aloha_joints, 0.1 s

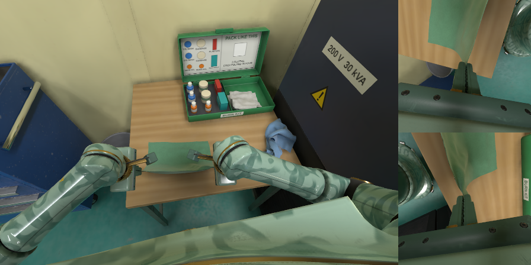R joints 19 29 -56 130 59 -128 27, 317 -116 154, 33 1 -95, 94 -14 32, 2. L joints 20 33 -50 124 59 -112 -3, 355 135 143, 30 -9 -95, -94 13 -31, 2. Torso joints 442. Base. Head -11 56. Camera 104 -14 687, 55 -11 -83, -20 -98 0
[0.347, 0.573, -0.872, 2.159, 1.038, -1.962, -0.059, 0.02, 0.329, 0.509, -0.984, 2.260, 1.030, -2.225, 0.469, 0.02, 0.442, 0.000, 0.000, 0.000, -0.199, 0.980]

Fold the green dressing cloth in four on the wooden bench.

[0.343, 0.575, -0.873, 2.161, 1.035, -1.959, -0.059, 0.04, 0.328, 0.509, -0.983, 2.258, 1.035, -2.225, 0.469, 0.04, 0.442, 0.000, 0.000, 0.001, -0.198, 0.980]
